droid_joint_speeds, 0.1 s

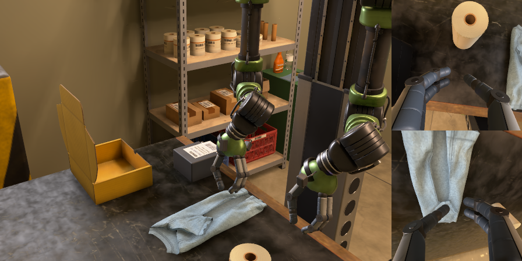R joints -50 -7 112 -36 -107 -55, 379 23 956, 30 25 -92, -23 96 19, 26, tips 0 -22 146, 12 21 147, -12 21 147. L joints 31 -16 126 47 -110 69, 387 288 1000, 34 0 -94, 0 -100 0, 24, tips 0 21 146, 12 -20 147, -12 -20 146. Torso joints 760. Base. Camera 1047 750 1612, -54 -71 -44, -80 61 0

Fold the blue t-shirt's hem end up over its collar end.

[-0.16, -0.11, 0.07, -0.19, 0.15, -0.51, 0.80, 0.000, 0.000, 0.000, 0.000, 0.000, 0.000, 0.000, 0.000, 0.000, 0.00, 0.00, 0.00, 0.00, 0.00, 0.00, 0.81, 0.000, 0.000, 0.000, 0.000, 0.000, 0.000, 0.000, 0.000, 0.000, 0.000, 0.000, 0.000, 0.00]
